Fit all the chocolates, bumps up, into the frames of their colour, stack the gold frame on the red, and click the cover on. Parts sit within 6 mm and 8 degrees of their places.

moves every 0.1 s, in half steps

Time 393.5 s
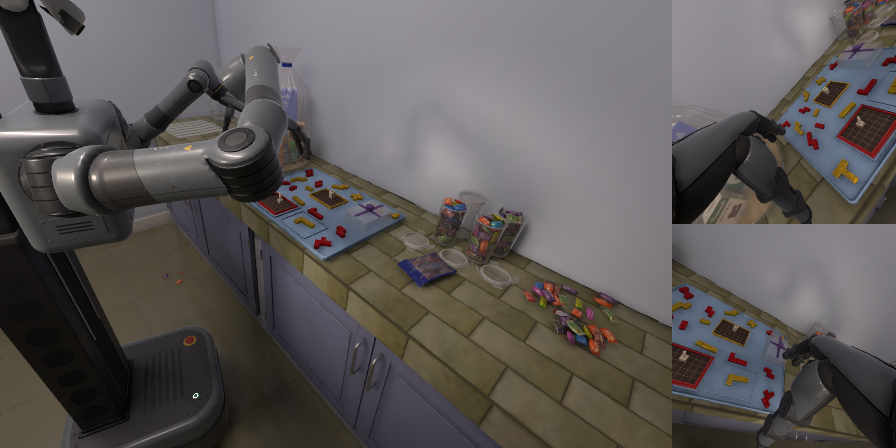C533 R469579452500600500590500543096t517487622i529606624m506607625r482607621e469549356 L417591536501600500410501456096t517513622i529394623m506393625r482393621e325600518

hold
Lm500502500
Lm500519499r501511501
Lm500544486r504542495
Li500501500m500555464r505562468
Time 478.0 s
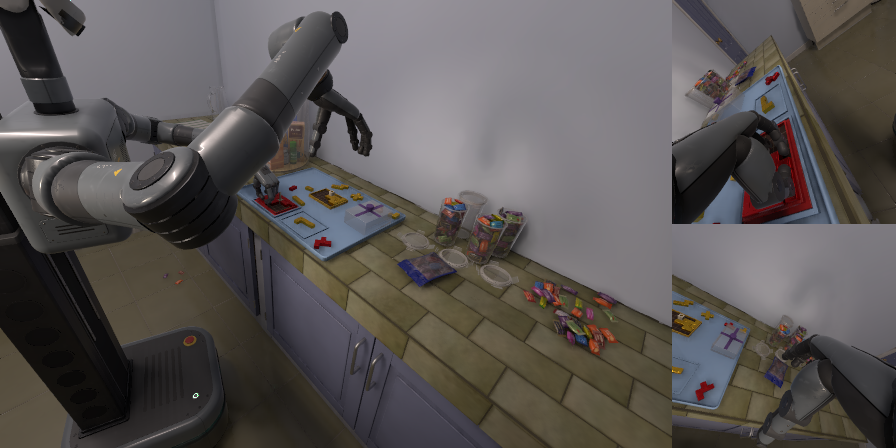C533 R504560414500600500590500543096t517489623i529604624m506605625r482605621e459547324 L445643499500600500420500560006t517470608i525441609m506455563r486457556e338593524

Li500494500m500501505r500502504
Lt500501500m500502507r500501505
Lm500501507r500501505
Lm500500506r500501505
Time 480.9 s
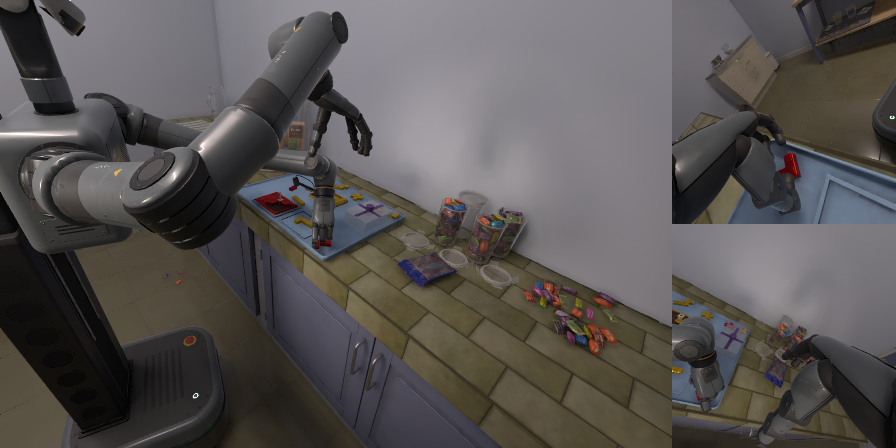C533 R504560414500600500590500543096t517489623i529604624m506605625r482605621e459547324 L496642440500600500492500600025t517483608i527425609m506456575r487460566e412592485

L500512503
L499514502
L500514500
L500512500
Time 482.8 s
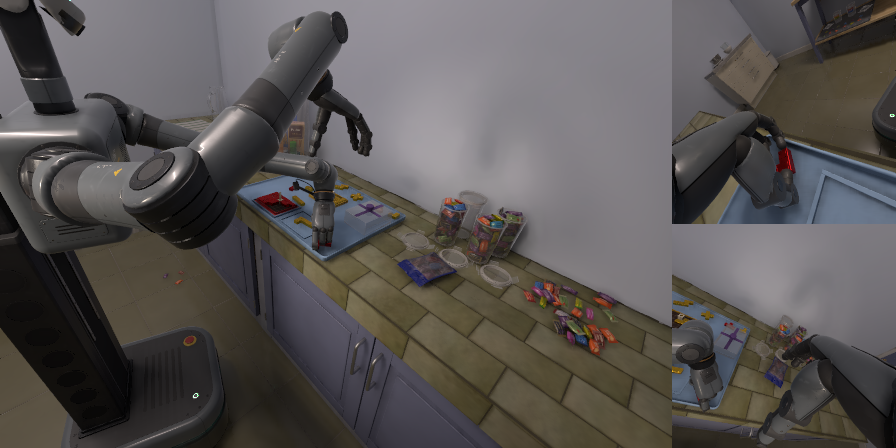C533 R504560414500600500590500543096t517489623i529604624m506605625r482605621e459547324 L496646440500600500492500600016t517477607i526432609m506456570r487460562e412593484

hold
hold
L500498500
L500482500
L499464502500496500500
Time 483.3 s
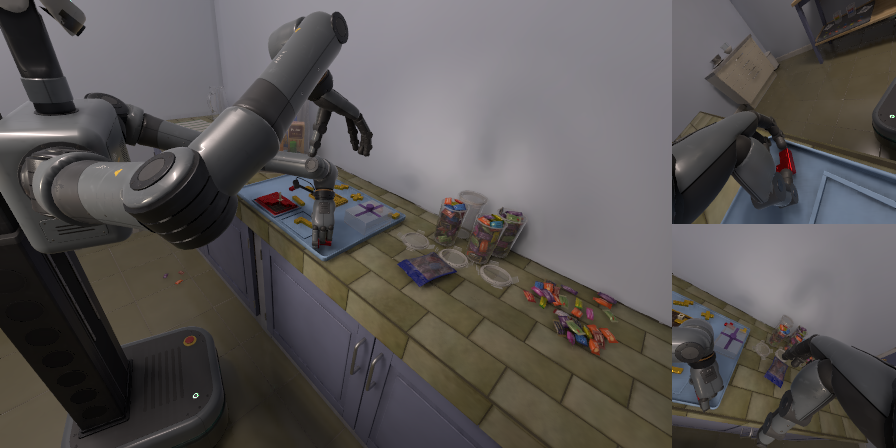C533 R504560414500600500590500543096t517489623i529604624m506605625r482605621e459547324 L496643440500600500491500600016t517477607i526432609m506456569r487459561e412593485

L493452512500486500500e486492537
L485452524500472500500t500496499i499507498m500500498r500500499e472498556
L479460536498454499500
L473472544497442500500t501494498i500508497m500500498r500499498
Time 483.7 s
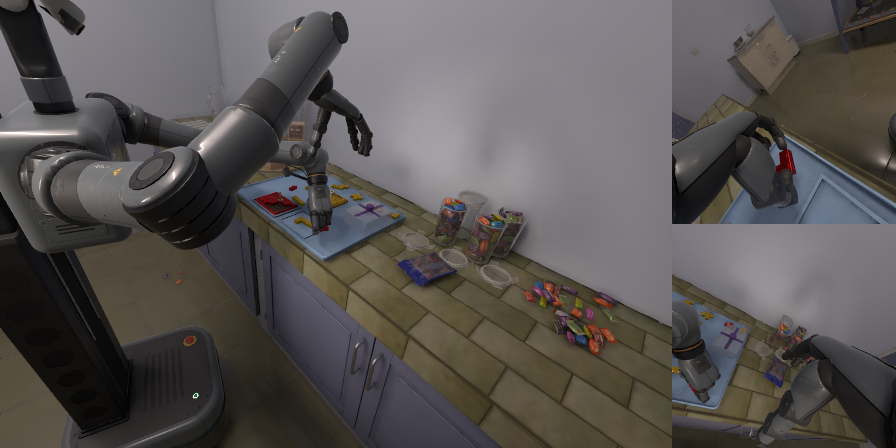C533 R504560414500600500590500543096t517489623i529604624m506605625r482605621e459546323 L493634446501600500465500594016t517477608i526432609m506456567r487459560e405593496

L469486549499436502500t501493498i499508497m500499498r500499498
L469494549500432500500
L468498551500432500500i499509496m500499498r500500498
L468500551500432500500
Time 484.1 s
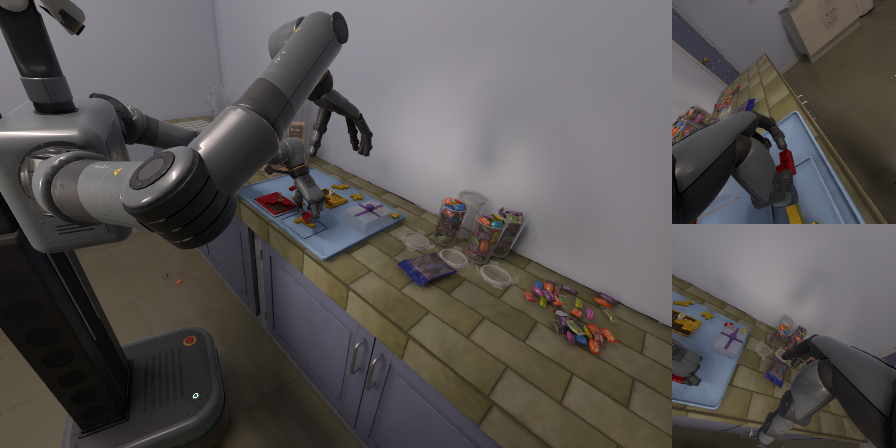C533 R504560414500600501590500543096t517489623i529604624m506605625r482605621e459546323 L486632458500600500424500564017t517477608i526432609m506455565r487458558e389598509

L468500551500432500500
L468500551500432500500
L469500549500432500500
L471500550499432502500
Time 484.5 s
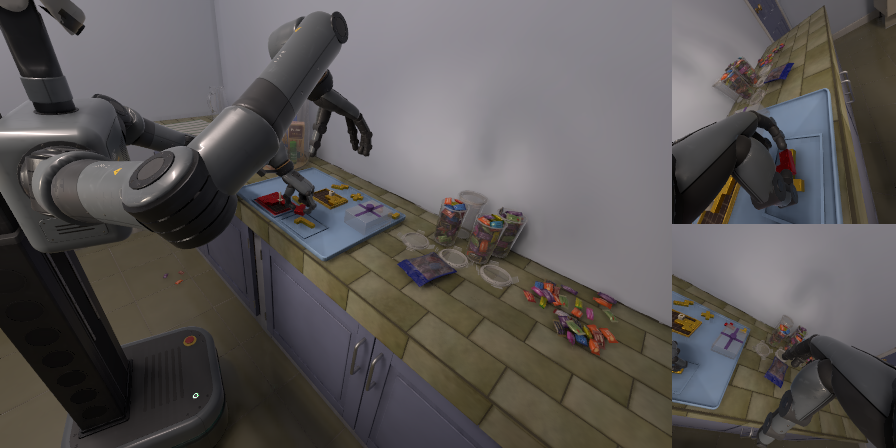C533 R504560414500600500590500543096t517489623i529604624m506605625r482605621e459546323 L479632469501600500402501518017t517477608i526432609m506455564r487458557e377603514

L470500552500432503500
L470500552502432501500
L470500552502430501500
L470502552502430501500
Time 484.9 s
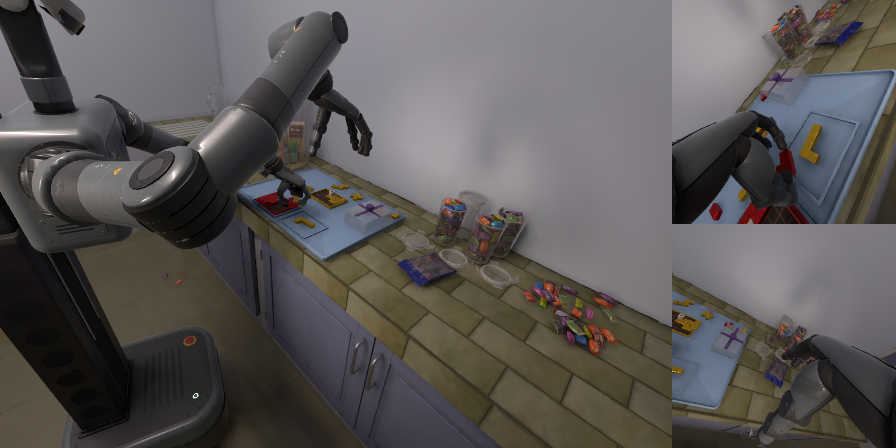C533 R504560414500600500590500543096t517489623i529604624m506605625r482605621e459546323 L473632481501600499406500466017t517477608i526432609m506455564r487458557e371608513

L470502552502432501500
L471504550502434501500
L474514543502442501500
L480524535502452501500e501512491
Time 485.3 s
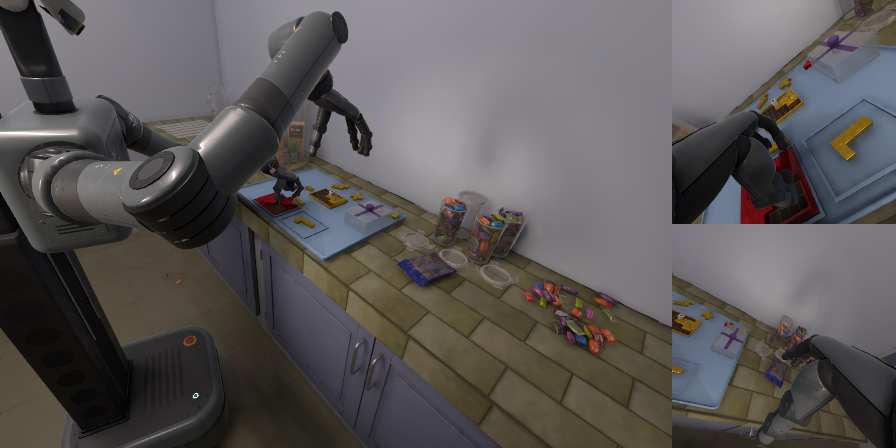C533 R504560414500600500590500543096t517489623i529604624m506605625r482605621e459546323 L467634490501600500428501431017t517477608i526432609m506455564r487458557e369612511

L486530522500470503500
L495530511500486503500
L498520503502494501500
hold
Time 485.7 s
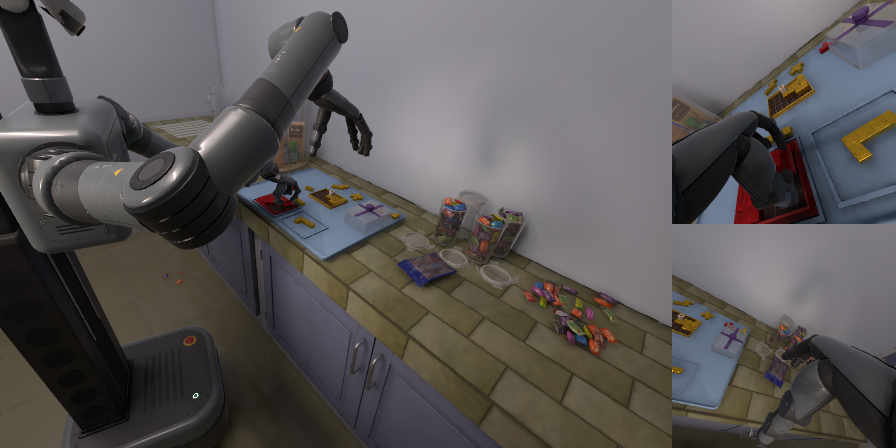C533 R504560414500600500590500543096t517489623i529604624m506605625r482605621e459547324 L465640494500600500440500420017t517477608i526432609m506455564r487458557e368613509

hold
hold
L500502500
L502506501
L500508503
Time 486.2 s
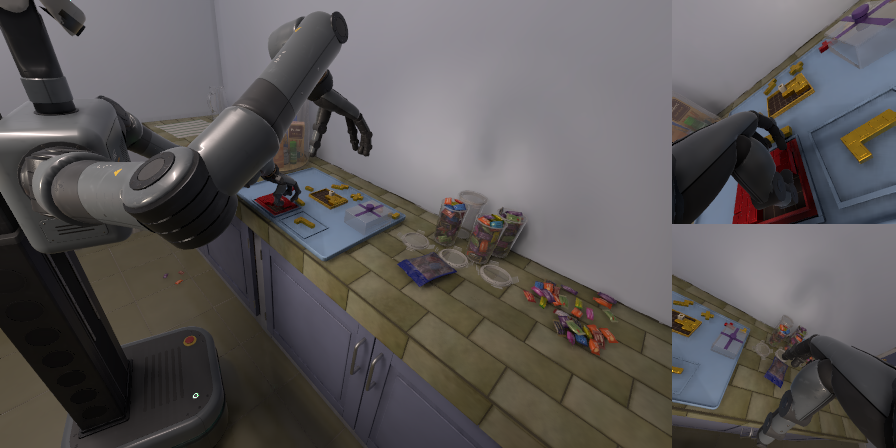C533 R504560414500600500590500543096t517489623i529604624m506605625r482605621e459547324 L465640494500600500440500420017t517477608i526432609m506455564r487458557e368614509

L499508502
L497508500
L495506504
L494506505
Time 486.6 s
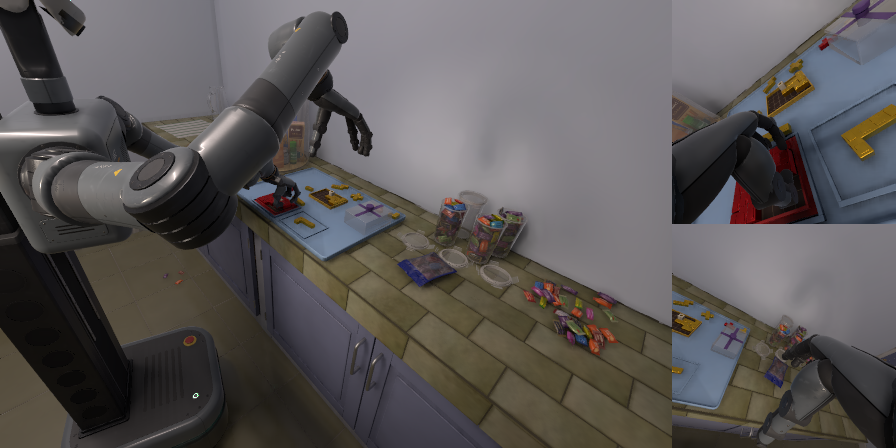C533 R504560414500600500590500543096t517489623i529604624m506605625r482605621e459547324 L465642494500600500440500420017t517477608i526432609m506455564r487458557e367614509

L496506505
L500506503
L506506502
L506504502
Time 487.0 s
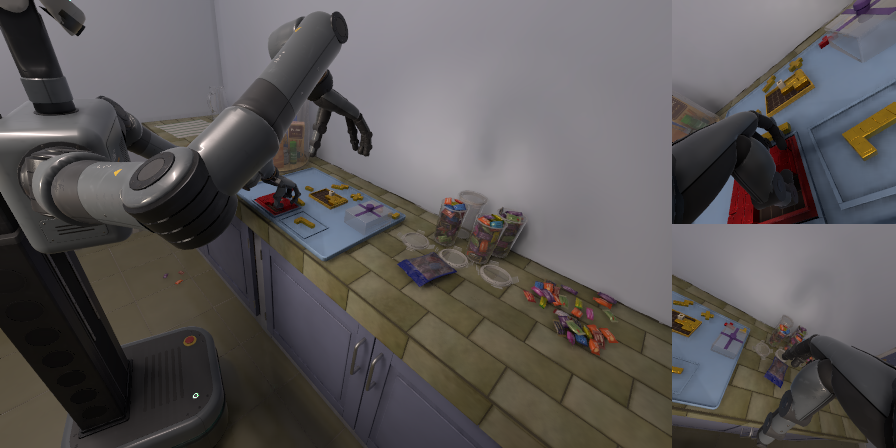C533 R504560414500600500590500543096t517489623i529604624m506605625r482605621e459547324 L465643495500600500439500420017t517477608i526432609m506455564r487458557e367614509

L504502501
hold
hold
Li499507498m500500499r500499499
Lt501498499i500503499r500500499
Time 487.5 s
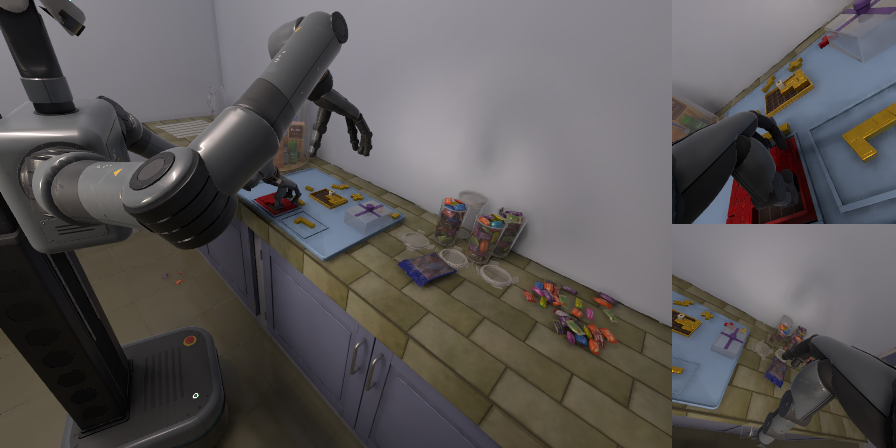C533 R504560414500600500590500543096t517489623i529604624m506605625r482605621e459547324 L466644495500600500439500420017t517477608i526432609m506455564r486458557e367614509

Lt500501500i500499500m500500501r500501500
Lt500502500m500500501r500501501
Lt500503500i500498500
Lt500503500i500495500m500501503r500501503
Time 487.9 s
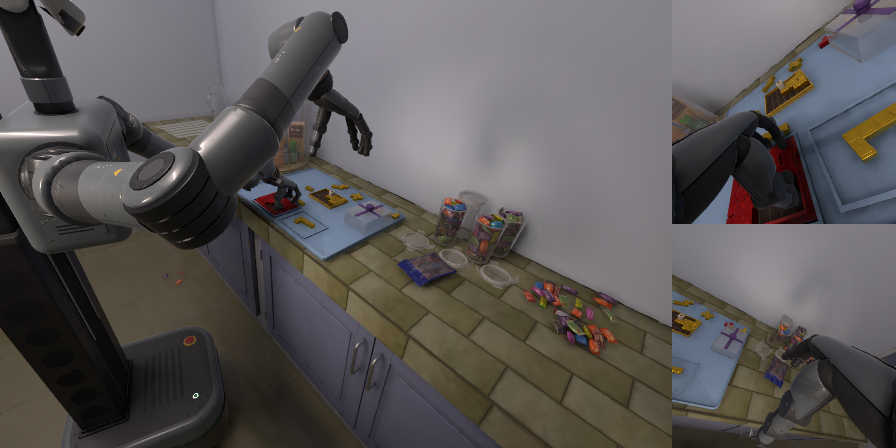C533 R504560414500600500590500543096t517489623i529604624m506605625r482605621e459547324 L466644495500600500439500420019t517479608i526431609m506455565r487458557e367614509

Lm500501505r500501505
hold
hold
hold
L500498500
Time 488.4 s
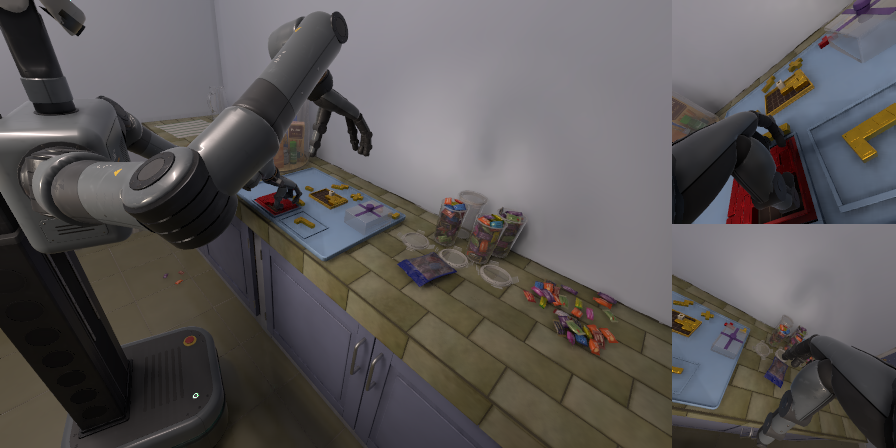C533 R504560414500600500590500543096t517489623i529604624m506605625r482605621e459547324 L466643495500600500439500420023t517481608i526427609m506456570r487459562e367614509

L499482502
L501464506m500500502r500500501
L501454526500496500500m500500503r500500503
L501452553500490500500t500502500i500498500m500500504
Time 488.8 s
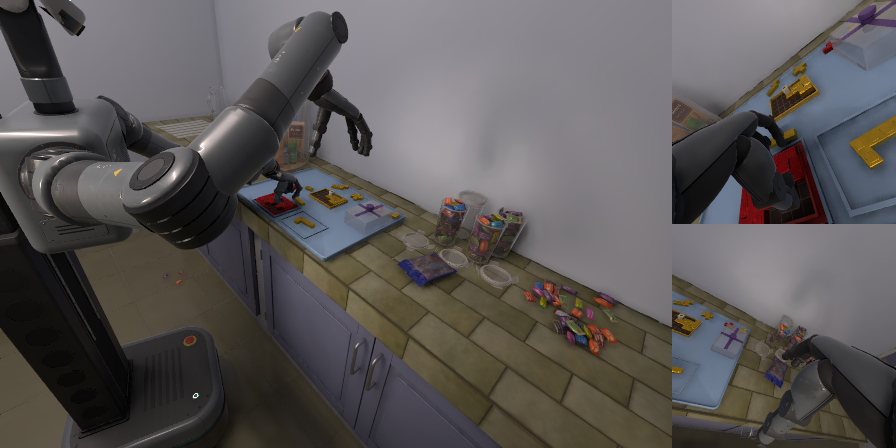C533 R504560414500600500590500543096t517489623i529604624m506605625r482605621e459547324 L466637497500600500440500420023t517481608i526427609m506456571r487459563e368613510

L503464584500486500500r500500503e496474522
L503480608500482500500m500500502e491472526
L503496618500480500500
L501506617500480500500
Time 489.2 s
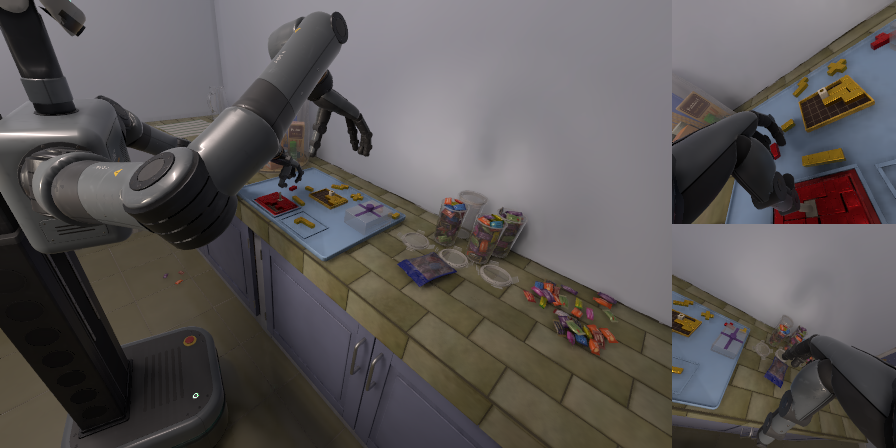C533 R504560414500600500590500543096t517489623i529604624m506605625r482605621e459547324 L466632519500600500451500413025t517483608i527425609m506456574r487459566e367607515

R500500500 L502522603500484500500
L501536580501486498500
L501542550
L499540522
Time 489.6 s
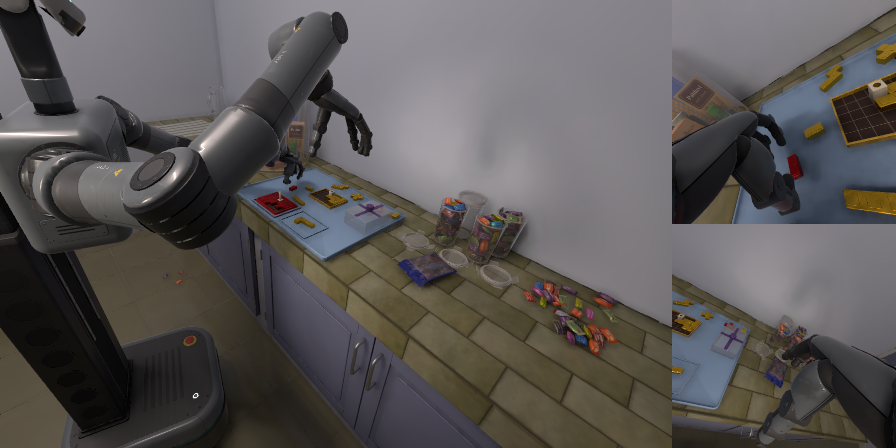C533 R504560414500600500590500543096t517489623i529604624m506605625r482605621e459547324 L467639537500600499460499408025t517483608i527425609m506456574r487459566e366607516

L499526504
L500510500
L500502500500498500500
hold
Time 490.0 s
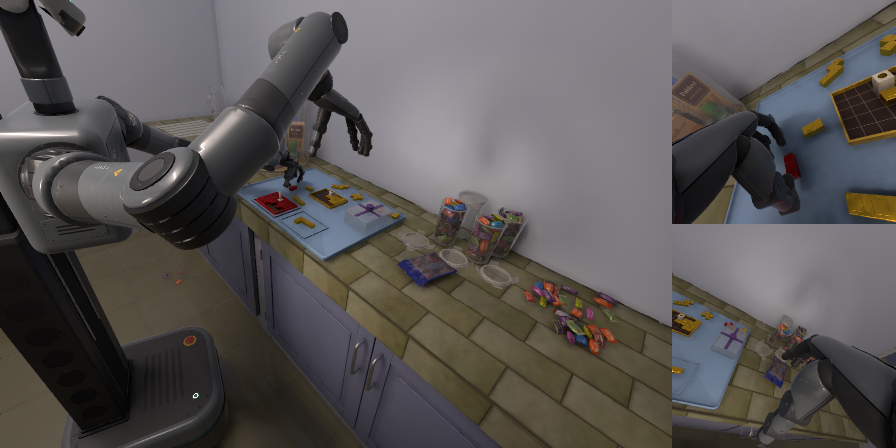C533 R504560414500600500590500543096t517489623i529604624m506605625r482605621e459547324 L467642538500600500460500408025t517483608i527425609m506456574r487459566e366608515

hold
L500506497
L500512497
L498514499
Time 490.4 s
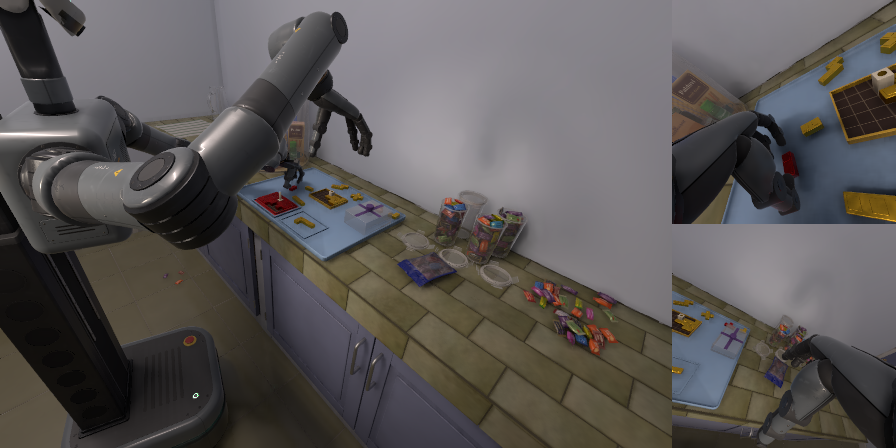C533 R504560414500600500590500543096t517489623i529604624m506605625r482605621e459547324 L467644537500600500461500408025t517483608i527425609m506456574r487459566e366608515

L500514500
L500512500
L500506500
L500502500e498494503
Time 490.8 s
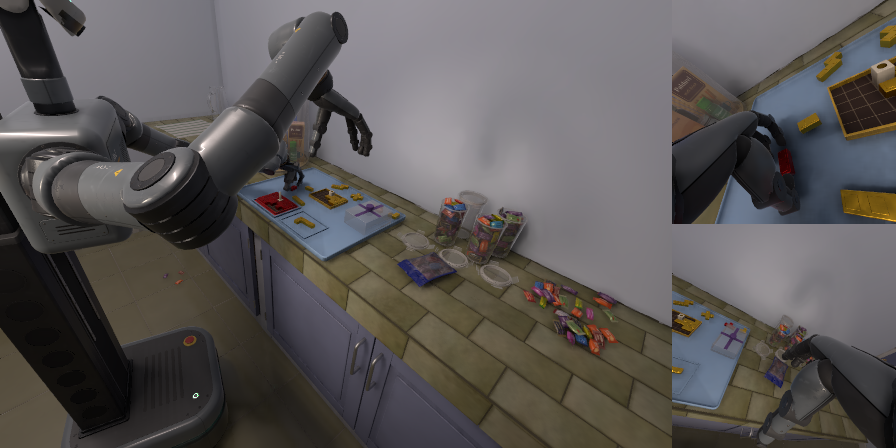C533 R504560414500600500590500543096t517489623i529604624m506605625r482605621e459547324 L467646537500600500461500408025t517483608i527425609m506456574r487459566e366609514

hold
hold
Lt501497500i500503500
Lt500494500i499505500
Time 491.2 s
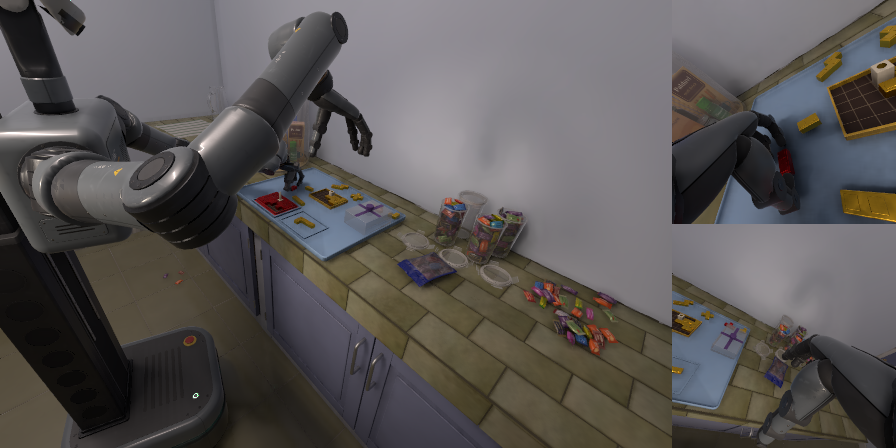C533 R504560414500600500590500543096t517489623i529604624m506605625r482605621e459547323 L467646537500600500461500408023t517481608i526427609m506456574r487459566e365608515

Li499505500
Lt500497499i499505499
Lt500501499i500501499
Li500502499
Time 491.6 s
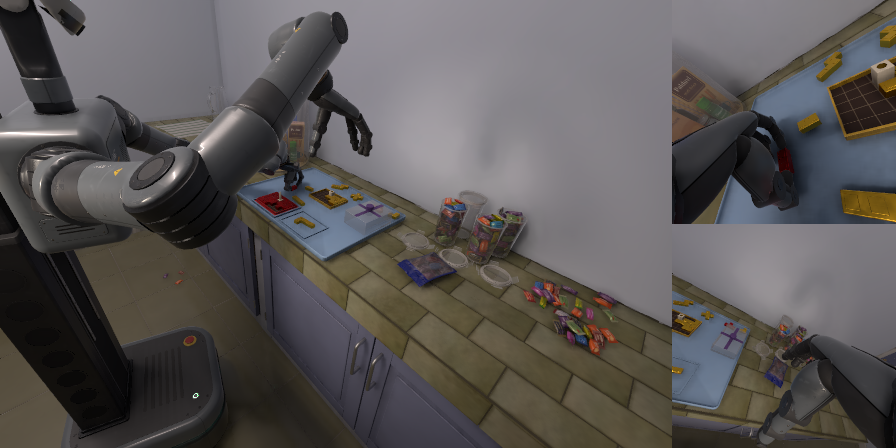C533 R504560414500600500590500543096t517489623i529604624m506605625r482605621e459547323 L467646537500600500461500408019t517479608i526430609m506456574r487459566e365608515

Lt501498499i500504499m500500497r500500497
Lt501495499i500505498
Lm500500497r500500497
Lt501494499i500506499m500500497r500500497
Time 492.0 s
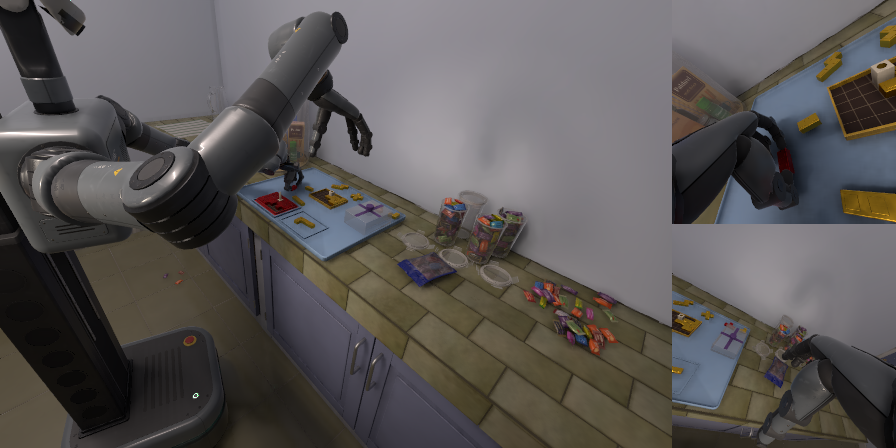C533 R504560414500600500590500543096t517489623i529604624m506605625r482605621e459547323 L467646537500600500461500408017t517478607i526432608m506456571r487459563e365608515

Lm500500497
Lm500500497r500500497
Lt500494498i499507497m500500497r500500497
L500498500m500500497
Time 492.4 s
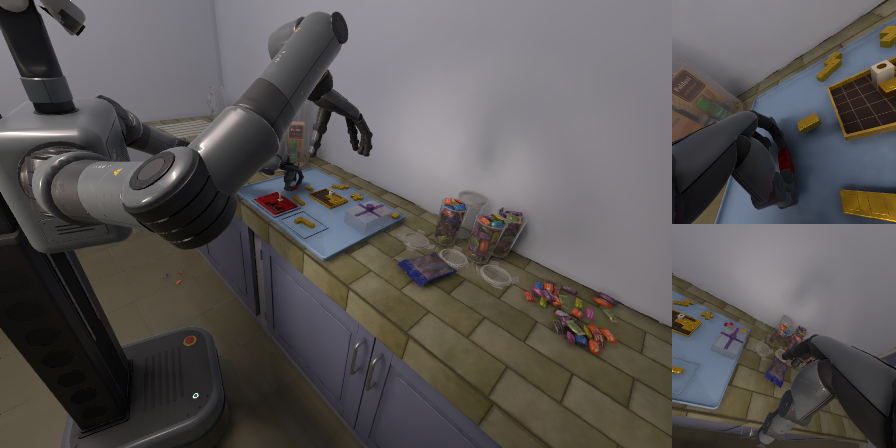C533 R504560414500600500590500543096t517489623i529604624m506605625r482605621e459547323 L467646537500600500461500408017t517477608i526432609m506456567r487459559e366608515

L500484500m500500497r500499498
L500464497
L497448480500502500500m500499498r500499498
L493440463502506501500
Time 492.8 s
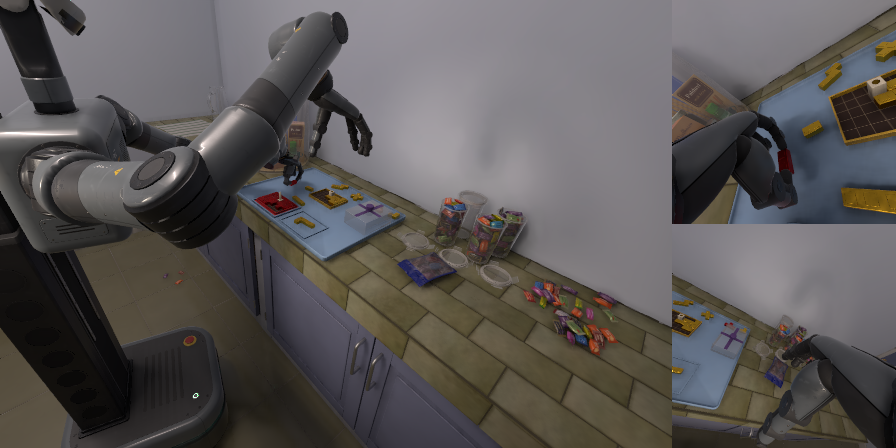C533 R504560414500600500590500543096t517489623i529604624m506605625r482605621e459547323 L466638534500600500460500409017t516477608i526432609m506455564r487458557e366607515

L490448436502510501500
L488460412500512500500
L486476393499514502500e499510494
L484488387499516502500e503512492
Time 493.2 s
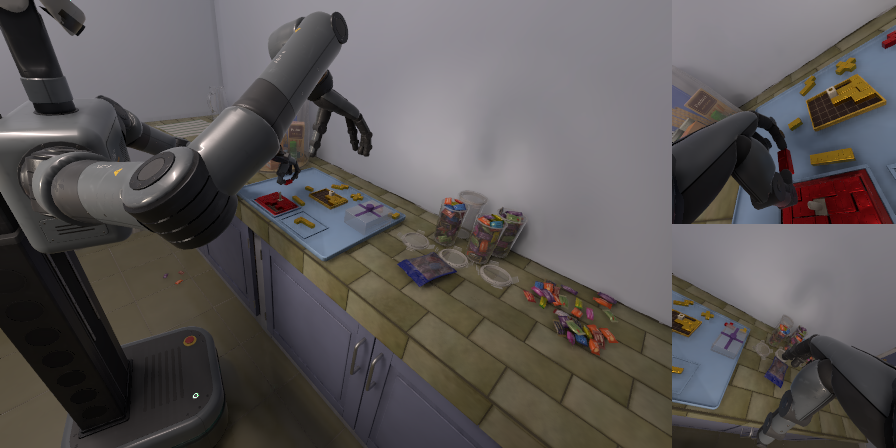C533 R504560414500600500590500543096t517489623i529604624m506605625r482605621e459547324 L463630515500600501451501413017t516477608i526432609m506455564r487458557e365608515

L485500385499516502500e506518485
L484510387499516502500
L485524402499514502500
L488538422498512499500
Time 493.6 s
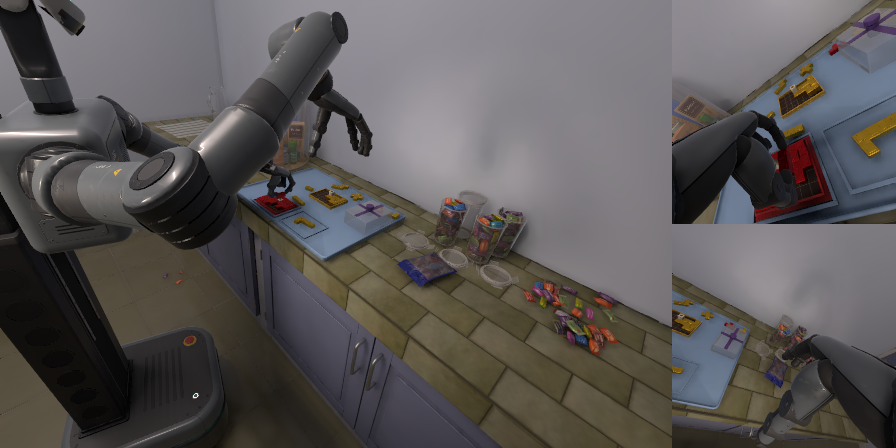C533 R504560414500600500590500543096t517489623i529604624m506605625r482605621e459547324 L460633492500600501441501419017t516477608i526432609m506455564r487458557e367612511

L493542453498508499500
L495540479
L499524494
hold
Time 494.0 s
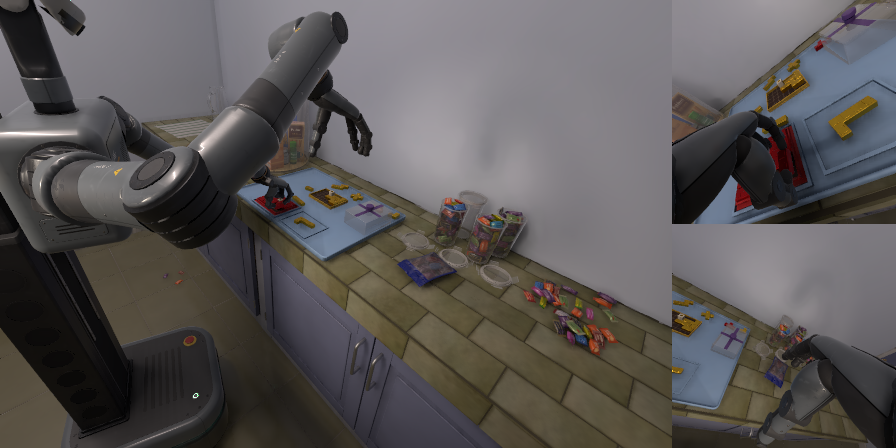C533 R504560414500600500590500543096t517489623i529604624m506605625r482605621e459547323 L459640488500600500440500420017t516477608i526432609m506455564r487458557e365615509

L500502500
hold
hold
L500502500
L500506500
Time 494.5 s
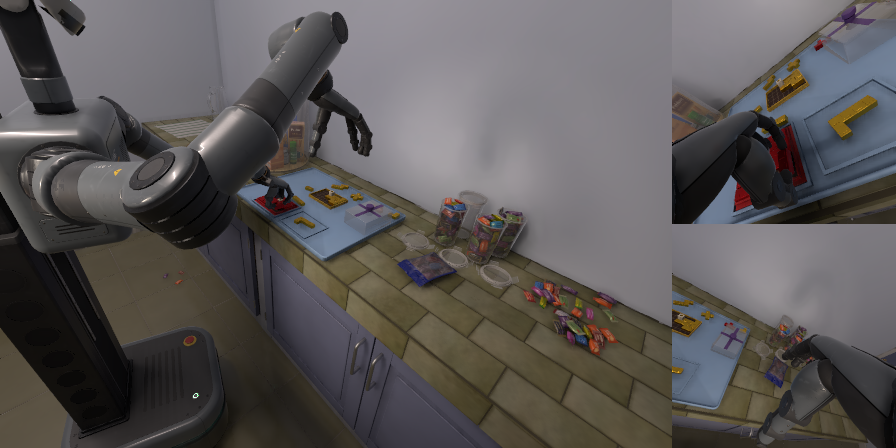C533 R504560414500600500590500543096t517489623i529604624m506605625r482605621e459547323 L459640488500600500440500420017t516477608i526432609m506455564r487458557e365616508

L500508500
L500508500
L499506504
L500504507
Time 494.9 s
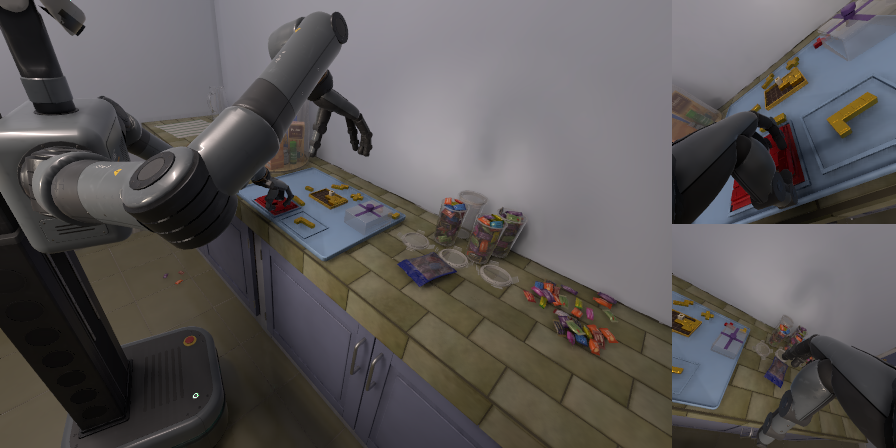C533 R504560414500600500590500543096t517489623i529604624m506605625r482605621e459547323 L459642488500600500440500420017t516477608i526432609m506455564r487458557e364616508

L500504510
L500506507
L500506503t502495498r500499500
L500504497
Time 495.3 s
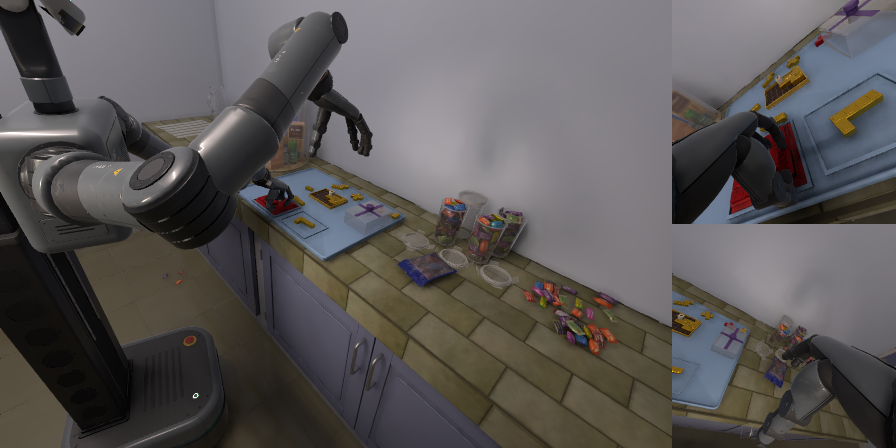C533 R504560414500600500590500543096t517489623i529604624m506605625r482605621e459547323 L459643489500600500440500420017t517477608i526432609m506455564r486458556e364616509

L499502494
hold
hold
hold
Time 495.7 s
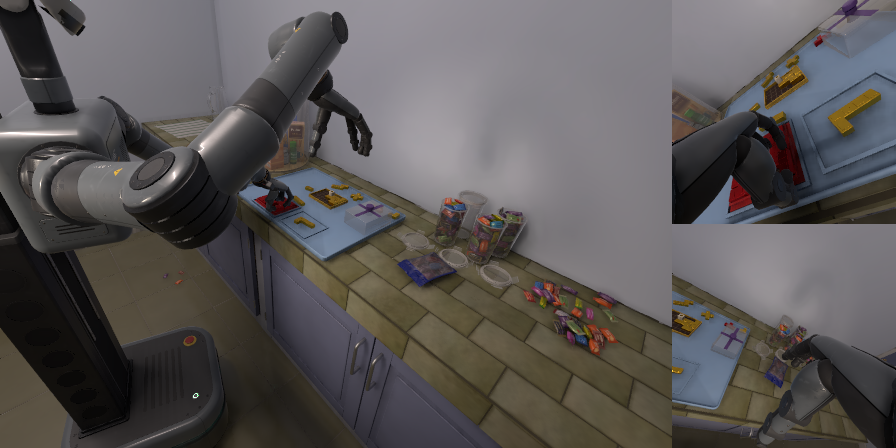C533 R504560414500600500590500543096t517489623i529604624m506605625r482605621e459547323 L459644489500600500440500420017t517477608i526432609m506455564r486457557e364616508

Lt501497499i500504499
Lt499500500i500501500
Lt500501500i500499500
Lt500502500i500498500
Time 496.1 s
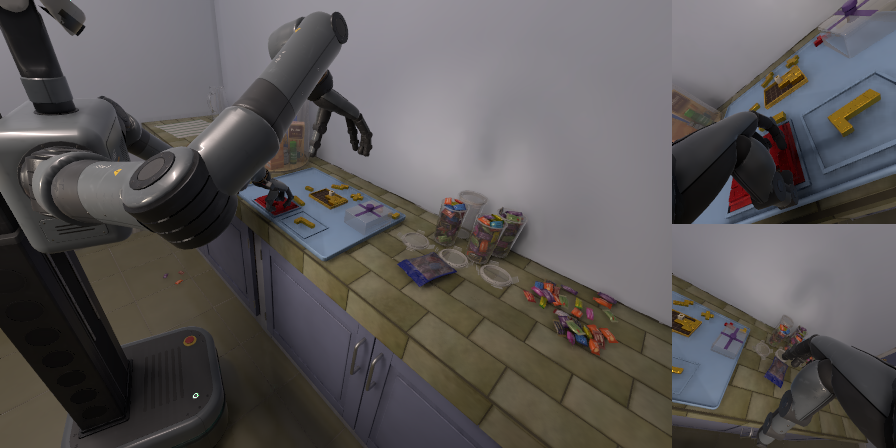C533 R504560414500600500590500543096t517489623i529604624m506605625r482605621e459547323 L459644488500600500440500420018t517478608i526431609m506455564r486457557e364616508

Lt500503500i500497500
Lt500503500i500496500m500500501r500500501
Lm500500502r500501502
Lr500501501
hold
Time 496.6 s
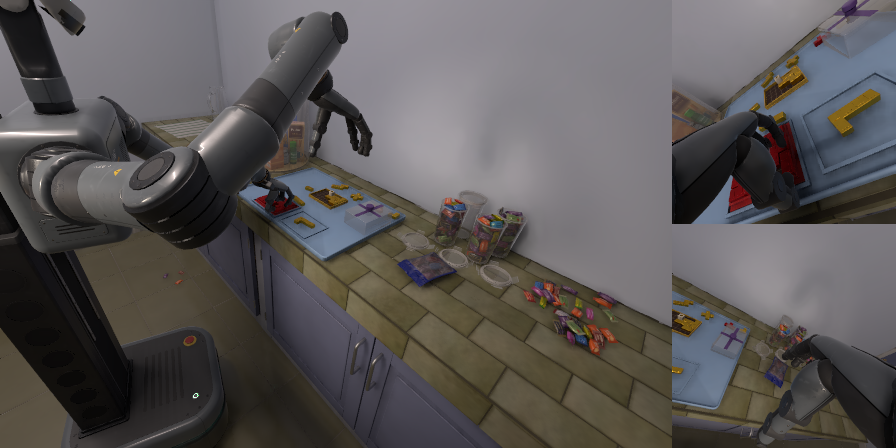C533 R504560414500600500590500543096t517489623i529604624m506605625r482605621e459547323 L459644488500600500440500420023t517481608i526427609m506455566r487458558e364616508

hold
L500490500e505492506
L500474503
L508462516500498500500t500499500m500501503r500501503
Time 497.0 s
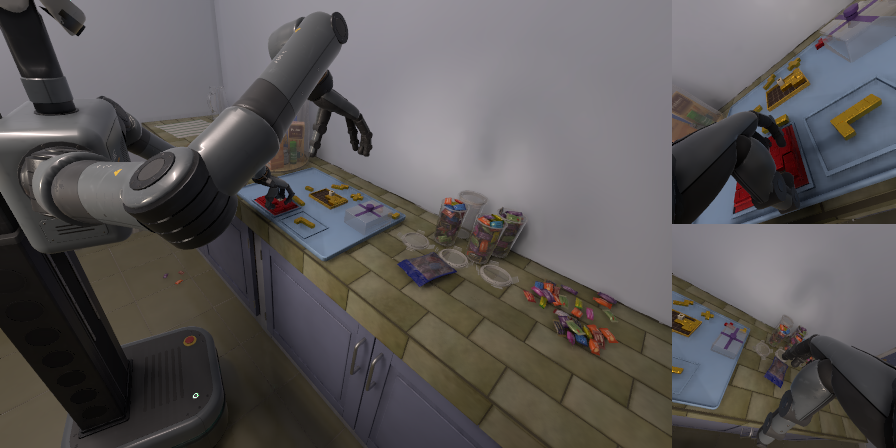C533 R504560414500600500590500543096t517489623i529604624m506605625r482605621e459547323 L459640489500600500440500420023t517481608i526427609m506455566r487458558e365615509

L519462539500494500500m500501506r500501505
L532472565500490500500t500495500i499505500m500501508r500501508
L544482589500488500500r500501506
L550492601500486500500i499505500
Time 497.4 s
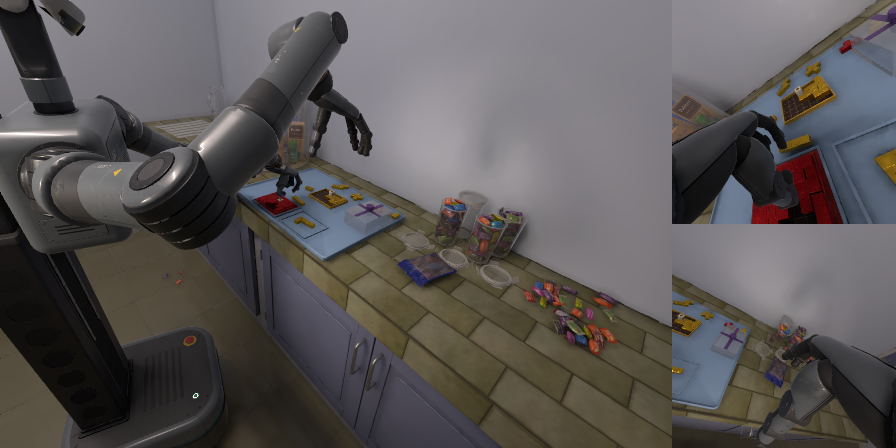C533 R504560414500600500590500543096t517489623i529604624m506605625r482605621e459547324 L467635505500600500446500416016t517477608i526432609m506456574r487460566e369611511

L551498604500486500500t501498500m500500501e529470511
L551500604501486498500t501498500
L549502605503486500500t500498500
L545510597501486498500t500500499i500503499
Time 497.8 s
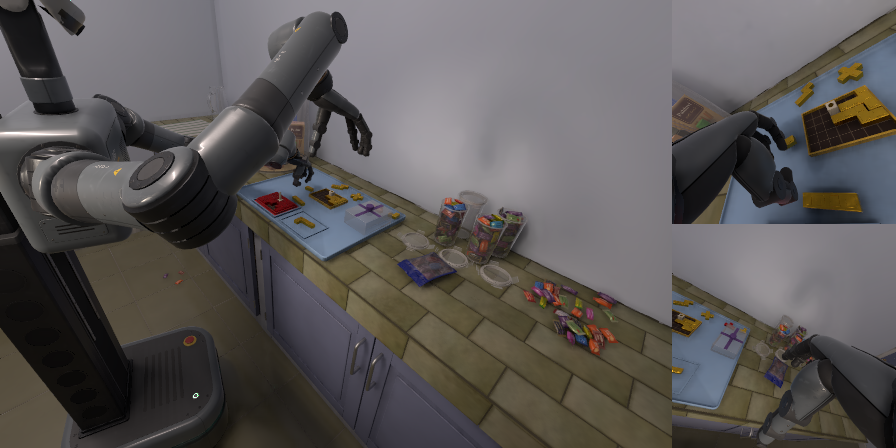C533 R504560414500600500590500543096t517489623i529604624m506605625r482605621e459547323 L477635525499600500454499411013t518475608i526433609m506456575r487460566e376605513

L540520584501488498500t500499500i500501500
L528530560501492498500t500499500
L516534532i500499500
L506528512
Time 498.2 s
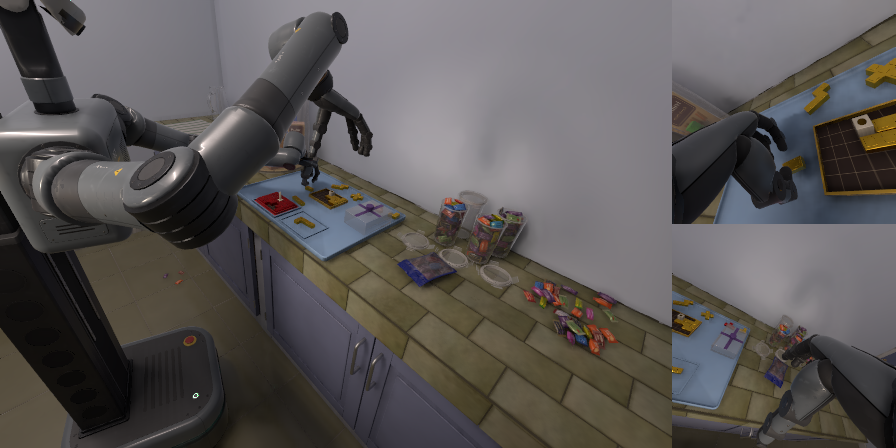C533 R504560414500600500590500543096t517489623i529604624m506605625r482605621e459547323 L484641538500600499460499408011t518473608i526434609m506456575r487460566e383603511

hold
hold
hold
L500506497
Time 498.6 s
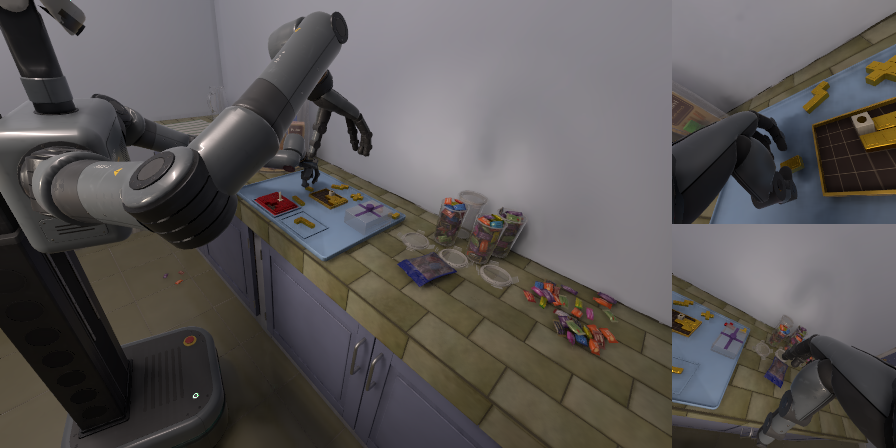C533 R504560414500600500590500543096t517489623i529604624m506605625r482605621e459547323 L484642538500600500460500408011t518473608i526434609m506456575r487460566e382603510

L500512497
L500516500
L500514500
L500510500
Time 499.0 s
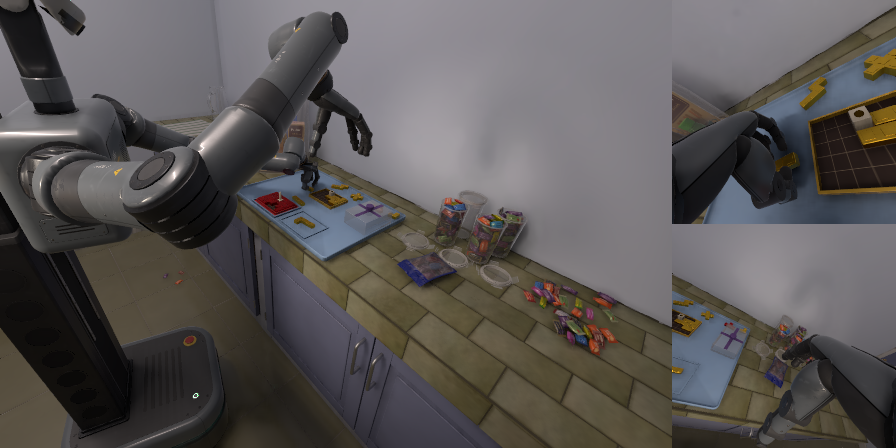C533 R504560414500600500590500543096t517489623i529604624m506605625r482605621e459547323 L484645538500600500460500408011t518473608i526434609m506456575r487460566e382604510

L500506500
hold
hold
Lt500498500i500503500
Lt500495500i500505500
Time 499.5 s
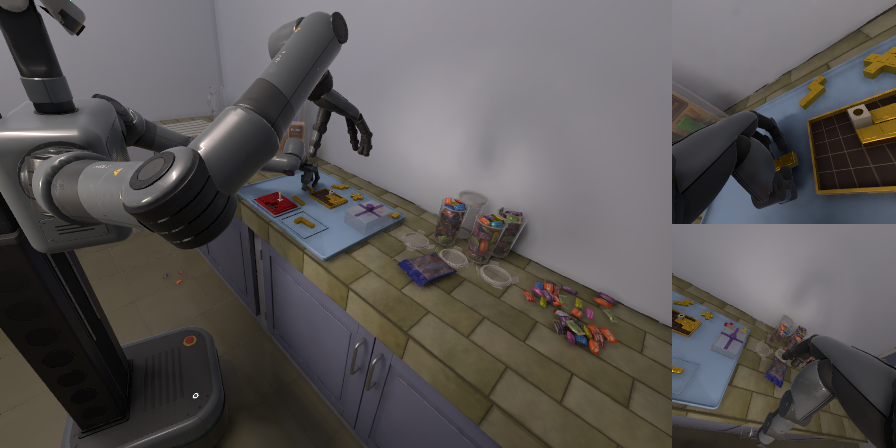C533 R504560414500600500590500543096t517489623i529604624m506605625r482605621e459547323 L484646538500600500460500408011t518473608i526435609m506456575r487460566e382604510

hold
Li500505500
Li500505500
Lt500503500i500501500
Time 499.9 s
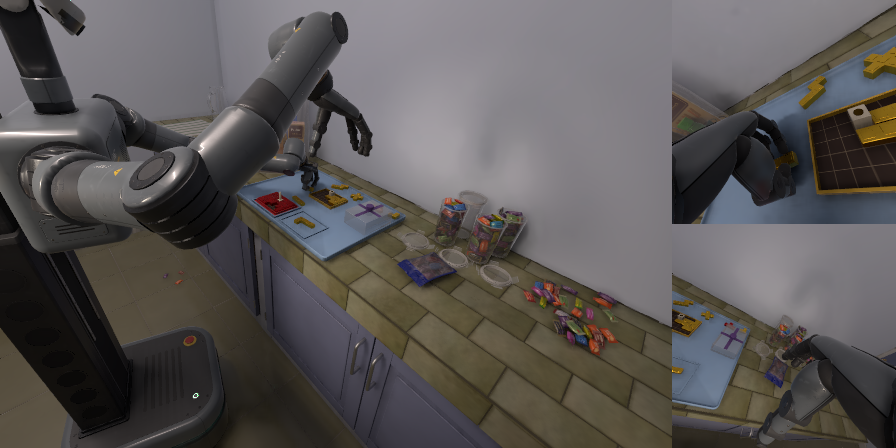C533 R504560414500600500590500543096t517489623i529604624m506605625r482605621e459547323 L484646538500600500460500408004t517469608i525440609m506456575r487460566e382604510

Lt500501499i500501499
Lt500498498i500502498m500500497r500500498
Lr500500497
Lt500496499i499504499m500500497r500500497
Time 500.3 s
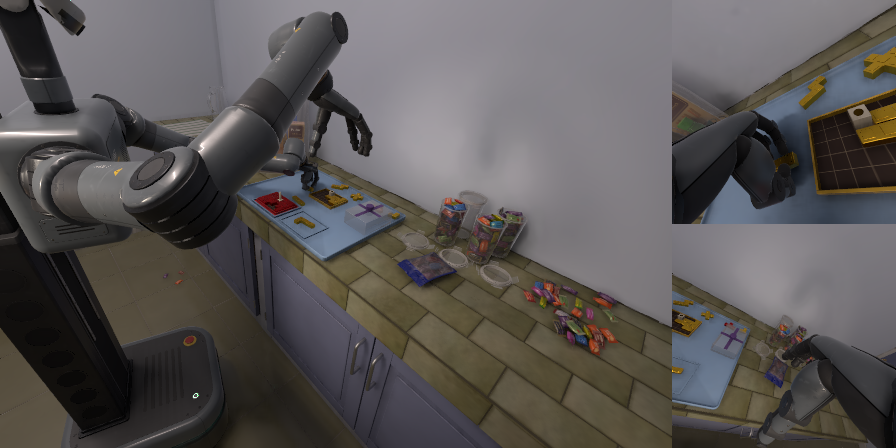C533 R504560414500600500590500543096t517489623i529604624m506605625r482605621e459547323 L484646538500600500460500408004t517470607i525441608m506456573r487460565e382604510

Lm500500497r500500497
Lm500500497
Lt501496499i500505498m500500497r500499498
Lt501495498i500506497m500500497r500499498
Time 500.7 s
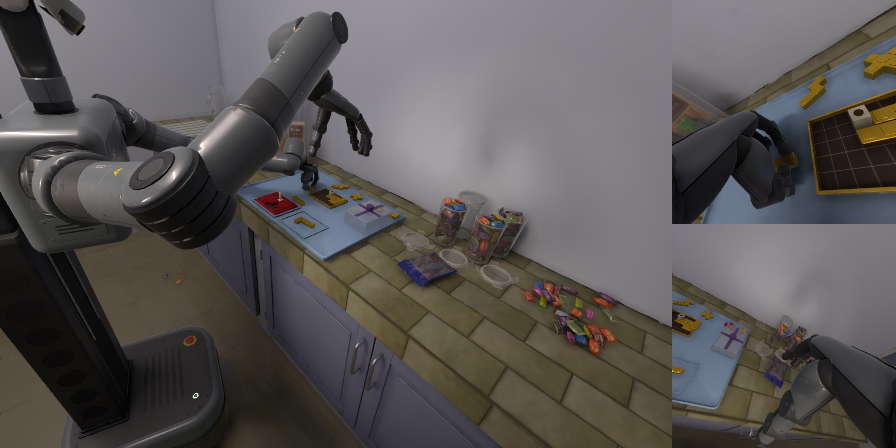C533 R504560414500600500590500543096t517489623i529604624m506605625r482605621e459547323 L484646538500600500460500408004t517469607i525442609m506456569r487460562e382604510

Lt501494498r500499498
L498498499i499507497m500500497r500500497
L498484499
L500466500502502501500m500499498r500499498
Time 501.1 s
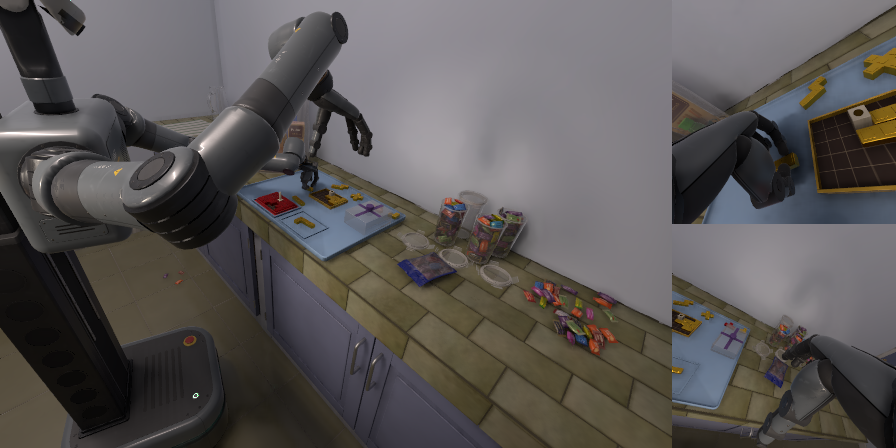C533 R504560414500600500590500543096t517489623i529604624m506605625r482605621e459547323 L484645538500600500460500408004t517469608i525442609m506456565r487459558e382604510

L502454497502514501500e495480516
L506452492500526500500
L508460489498540499500
L508472486497554500500
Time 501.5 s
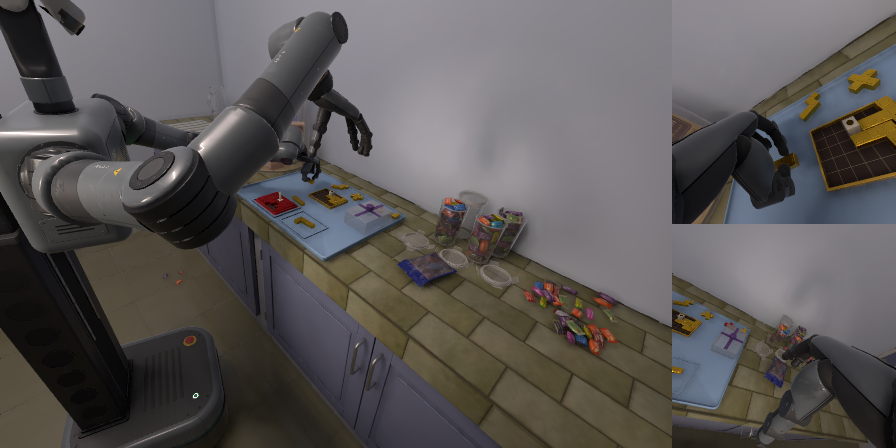C533 R504560414500600500590500543096t517489623i529604624m506605625r482605621e459546323 L485635536500600500443500418004t517469608i525442609m506455564r487458557e380600514

L508484486500562500500m500500499r500499499
L509492484500564500500
L509498481497564500500
L510498483497566500500
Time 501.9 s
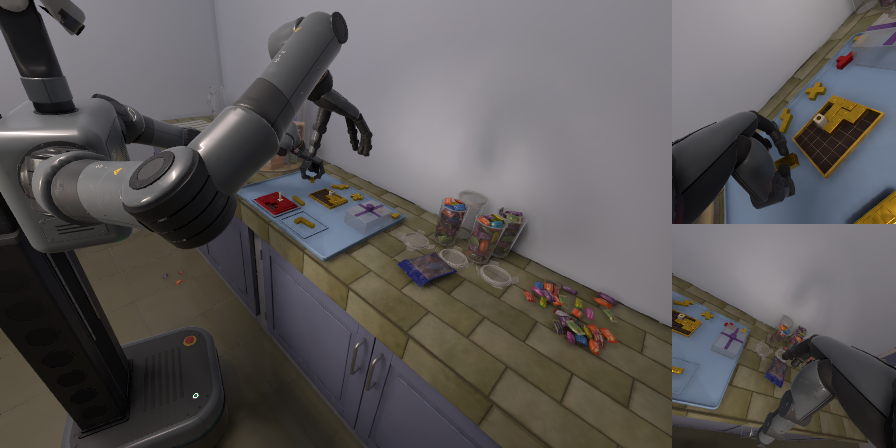C533 R504560414500600500590500543096t517489623i529604624m506605625r482605621e459546323 L487633533500600500412500453004t517469608i525442609m506455563r486457557e375598517

L509500484498566499500
L509500484498566499500
L509498484500566500500
L510498483500566500500
